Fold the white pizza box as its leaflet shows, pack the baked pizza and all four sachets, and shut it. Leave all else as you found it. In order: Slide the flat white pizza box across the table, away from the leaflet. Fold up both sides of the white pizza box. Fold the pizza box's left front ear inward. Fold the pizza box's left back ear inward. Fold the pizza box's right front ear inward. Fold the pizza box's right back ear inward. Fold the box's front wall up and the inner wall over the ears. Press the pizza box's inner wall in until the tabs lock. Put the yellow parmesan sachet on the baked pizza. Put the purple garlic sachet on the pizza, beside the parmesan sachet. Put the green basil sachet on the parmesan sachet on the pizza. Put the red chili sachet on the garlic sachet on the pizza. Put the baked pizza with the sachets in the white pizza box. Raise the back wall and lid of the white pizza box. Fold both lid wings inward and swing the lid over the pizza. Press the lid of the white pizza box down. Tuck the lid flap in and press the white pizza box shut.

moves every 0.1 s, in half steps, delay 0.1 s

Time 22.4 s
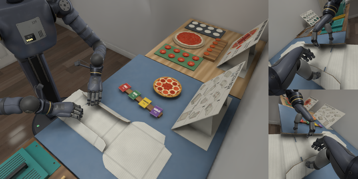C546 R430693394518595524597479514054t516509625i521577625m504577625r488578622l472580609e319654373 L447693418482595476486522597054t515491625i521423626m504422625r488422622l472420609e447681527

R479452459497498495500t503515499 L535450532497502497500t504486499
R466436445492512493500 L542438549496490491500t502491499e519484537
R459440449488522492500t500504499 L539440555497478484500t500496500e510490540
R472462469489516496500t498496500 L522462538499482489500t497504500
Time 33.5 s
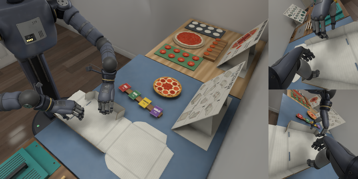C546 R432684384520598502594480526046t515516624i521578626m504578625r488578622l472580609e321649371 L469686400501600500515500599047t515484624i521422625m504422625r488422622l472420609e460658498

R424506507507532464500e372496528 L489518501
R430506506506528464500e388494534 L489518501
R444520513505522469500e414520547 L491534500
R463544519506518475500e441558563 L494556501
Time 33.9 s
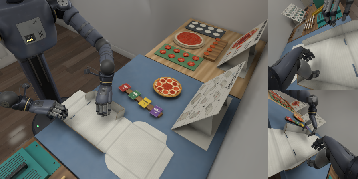C546 R416684385547588498588453502046t515516624i521578626m504578625r488578622l472580609e293648377 L466690400501600500515500599047t515484624i521422625m504422625r488422622l472420609e458660499

R481550516504514485500e465564558 L496564502
R493534508e488544536 L498554501
R513514518 L502534499
R535500541
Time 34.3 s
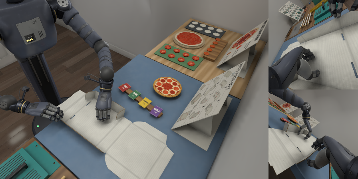C546 R411691388557582496582443493046t515516624i521578626m504578625r488578622l472580609e284659387 L465701400500600500515500599047t515484624i521423625m504423625r488422622l472420609e455665500

R552496546 Lt500499501
R568498537500504500500 Lt500499501i501499501
R568502517500514500500t501500500 Li501498501
R558502493500528500500 L502518504t499498501
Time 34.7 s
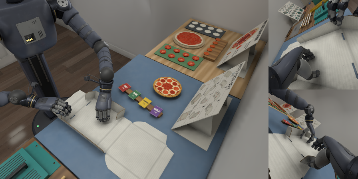C546 R421691397557582495582443492047t514515624i521578626m504578625r488578622l472580609e294671392 L465701400501600500515500599047t515485624i521424625m504423625r488422622l472420609e455665500

R546502470500536500500
R534502460500538500500t501501500 Lt499498500
R521504451500540500500 Li500498500
R510504440500540500500t500502500
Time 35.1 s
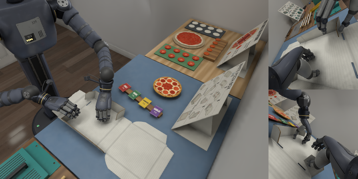C546 R431691392554582482577443472048t515515624i521578626m504578625r488578622l472580609e308686405 L465701400501600500515500599046t515484625i521423626m504423625r488422622l472420609e455665500

R504504452499528503500 Lt499499500
R502502477498512501500
hold
Rt499501500
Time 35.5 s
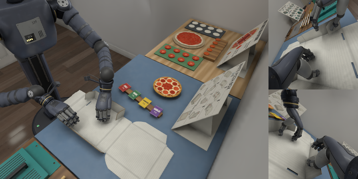C546 R432691383549582471570443458047t516516624i521578626m504578625r488578622l472580609e315691413 L465701400501600500515500599047t515484625i521422625m504423625r488422622l472420609e455665500

Rt498501500
hold
hold
R505504496
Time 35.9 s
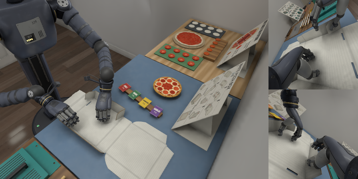C546 R432691383549582470570443458046t515516624i521578626m504578625r488578622l472580609e315691413 L465701400501600500515500599047t515484625i521422625m504423625r488422622l472420609e455665500

hold
Rt499500500
hold
hold
R497488517501486502500 Lt498499499
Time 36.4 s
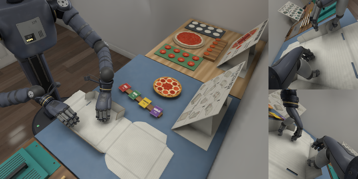C546 R432691383549582470570443458046t515517624i521578626m504578625r488578622l472580609e315691413 L465701400501600500515500599047t515484625i521423625m504423625r488422622l472420609e455665500

R494472534501470502500
R498462534503468507500t499499500e485452421 Li500498500
R507460525506470517500t500499500e511446414
R520466500503474525500e533440414 Lt499499500
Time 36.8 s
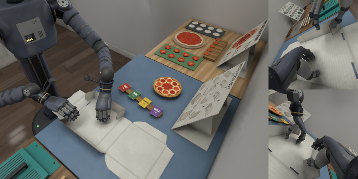C546 R431686389551583479577445469046t514516624i521578626m504578625r488578622l472580609e311685403 L465701400501600499515501599047t515484624i521423625m504423625r488422622l472420609e455665500

R529478473497476528500t501500500 Lt499499501i501497501
R534494440488476526500
R535508413480474523500
R536514402478474519500
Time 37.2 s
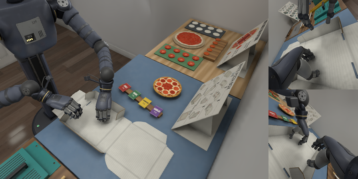C546 R436682384538591484591460487047t515516624i521578626m504578625r488578622l472580609e320672386 L465701400501600499515500599047t515484624i521422625m504422625r488422622l472420609e455665500

R535514400478474519500
R535516400475476518500
R536516402475476518500
R537518404476474520500
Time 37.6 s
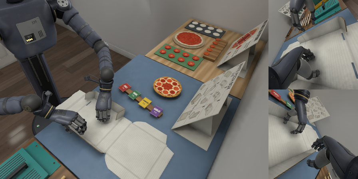C546 R443685363528593474596474511047t515516624i521578626m504578625r488578622l472580609e329659376 L465701400501600500515500599047t515484624i521423626m504422625r488422622l472420609e455665500

R537518404476474520500
R536520406475476518500 Lt498499500
R536526417474478516500
R534544460484484512500
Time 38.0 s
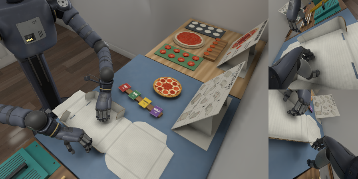C546 R450688341520591463594492532047t515516624i521578626m504578625r488578622l472580609e344650375 L465701400501600500515500599047t515484625i521423626m504422625r488422622l472420609e455665500

R534554506494492505500 Li500496500
R538528533498496501500
R543494544501494502500
R541484551503488503500
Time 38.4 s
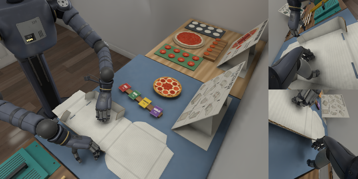C546 R457696339519589458592500540047t515516624i521577626m504578625r488578622l472580609e356649379 L465701400501600500515500599047t515484624i521422625m504422625r488422622l472420609e455665500

R534492555506484504500
R514498555511480506500
R494500554512476508500t500504500i500498500m500496500r500496500l500497500
R475500540510474508500t500509499i500495499m500498499 Li501497500
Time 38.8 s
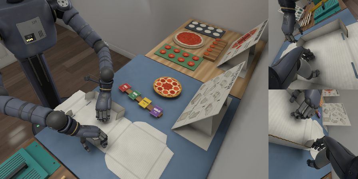C546 R464693352521591465586500551047t515516624i521577626m504578625r488578622l472580609e361648381 L465701400501600500515500599047t515484624i521422625m504422625r488422622l472420609e455665500

R463498524510476507500t501519496i500490498m500495499r500494500l500494500
R467498509509482505500t503530491i500483496m500492498r500494500l500494500
R478502499506488504500t504534487i500480495m500489498
R485502496504492505500t503522491i500486496m500493498
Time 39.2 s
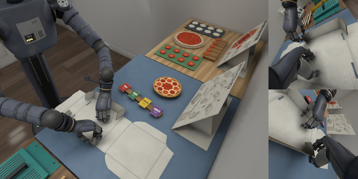C546 R457692359522594474576500565021t515533621i521567624m504572624r488572622l472574609e357649379 L465701400501600500515500599047t515484624i521421625m504422625r488422622l472420609e455665500

R487500495503494503500t501507498i500491498m500494499r500493500l500493500 Li500498501
R491500500503494503500t501503500i500489497m500496500r500493500l500492500
R496502502502492504500t502507498i499487496m500496500
R502504504501492502500t503513494i499486495m500496499
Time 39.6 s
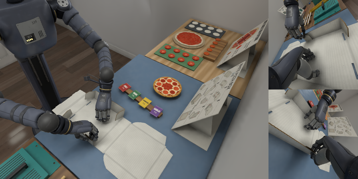C546 R454692358521595478573499569003t515543619i521561623m504563623r488565622l472567610e356649379 L465701400500600500515500599047t515484624i522421626m504422625r488422622l472420609e455665500

R503506505501492502500t504519491i500486495m500496499r500499500 Li499499500
R503506505502492504500t504521489i500485494
R503508505502492504500t505523488i500480492m500493498r500497500l500498500 Li498499500
R503508507502492504500t505522489i499479492m500491498r500495500l500496500
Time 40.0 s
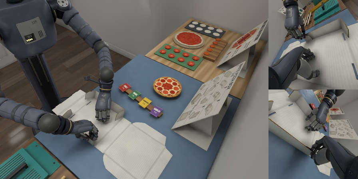C546 R454692359522596480568500573001t515544619i521560624m504561623r488562622l472564609e358648379 L465701400500600500516500599047t515484624i522421626m504422625r488422622l472420609e455665500

R502510508502494504500l500496500
R502512508502494504500t505525487i498478491m500492497r500496500l500496500 Li499500500
R502512508502492504500m500492497
L505518502
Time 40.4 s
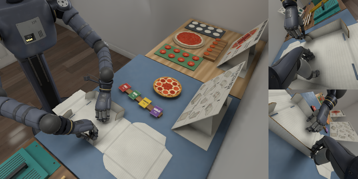C546 R455692360522596482565499576000t514543620i518558624m504558623r488558622l472560610e360647380 L464701400501600500516500599048t514484624i521422625m504422625r488422622l472420609e455665500

Rt508527486r501494498l501499500
hold
R504512505
Rt508528485r500497499 Lt500498499
hold
Lt500498500i500500501
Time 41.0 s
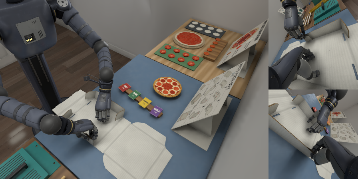C546 R454692360522596483563500578000t513542621i516557624m503557623r488555622l473558610e361647380 L464701400501600500516500599048t514485624i520422625m504422625r488422622l472420609e455665500

hold
R503512505t506522490i503483493m501495498r500499499
R497514512503500505500t502508497i502495498m500498499r500499500 Lt500497500
R490516520502500510500t500499500i500501500m500501500r500501500l500501500 Li500500499
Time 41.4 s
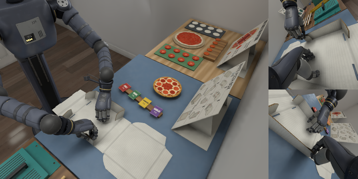C546 R454692361522596483563500578000t513542621i516557624m504557623r488555622l473558610e361647380 L464701400500600499515501599048t515485624i521423626m504422625r488422622l472420609e455665500

R485516525501500511500t501498500i499502500m500502500r500502500l500503500 Lt500496500
R484512523501502511500t502502499i499501500m500501500r500501500l500501500 Lt500496500
R490508520501502511500t502503499i499501500m500502500r500502500l500502500 Lt500496500
R493508519500502513500t502496500i500506500m500507501r500509500l500508500
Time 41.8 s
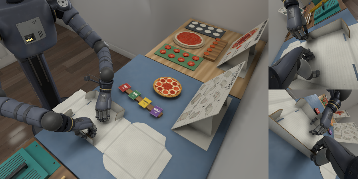C546 R451694365515597483563503577008t511536622i516559624m504558623r488557622l473560610e358649380 L465701400501600500515500599048t515485624i521422625m504422625r488422622l472420609e455665500

R495506518498500514500t504484501i501516501m500511501r500518500l500517500e505488497
R497504517496500515500t505479501i501516500m500516501r500515500 Li500500501
R495506513494502516500t505480501i503511501r500511500l500512500 Lt500495501m500500501
R495506513497502517500t502491501m501508501r500506500 Lt499495500
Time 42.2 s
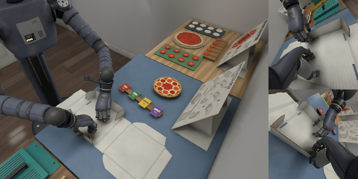C546 R449695369505598482563511577035t514521623i517573625m503570624r488572622l473574610e359647379 L465701400501600500515500599048t515485624i521422625m504422625r488422622l472420609e455665500

R495506513496502515500t499500501i503502501r500504500
R496506511496502515500t498504501i502501500l500501499
R497506512496502515500t499505500
R495506513494502516500t500505500
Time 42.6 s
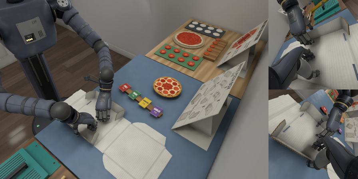C546 R446696372494597478562521575050t515513625i520578626m504578625r487578622l473580610e362645380 L465701400501600500515500599047t515485625i521422626m504422626r488422622l472420609e455665500

R495506513494500516500 Lm500500499
R497506512496500515500
R498512510497502512500t501503500
R497520508497502508500
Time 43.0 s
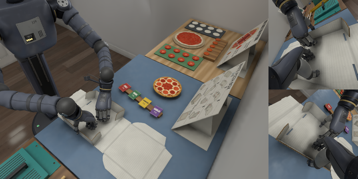C546 R445697375482595474560531574047t514516625i521578626m504578625r487578622l473580609e365644382 L465701400501600500515500599047t515485625i521422626m504423625r488422622l472420609e455665500

R497526503500500504500t501503499 Lm500500501
R500526500501500502500 L502512504i500500499
R499524498 L500478513
L495438522e525484521
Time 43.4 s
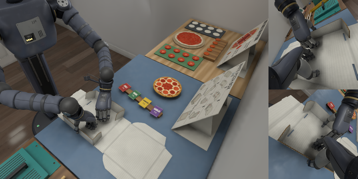C546 R444699376479594474559533573046t515515624i521576625m504577625r487578622l473580609e366645383 L465701401501600500515500599047t515483624i521421626m504422625r488422622l472420609e455665500

L494408525t500502500
Rt501505500i500504501 L493412528t501503500i500500501
Ri501505501m499502500 L496446515t501503500
Rt501506500i501506501 L501484502
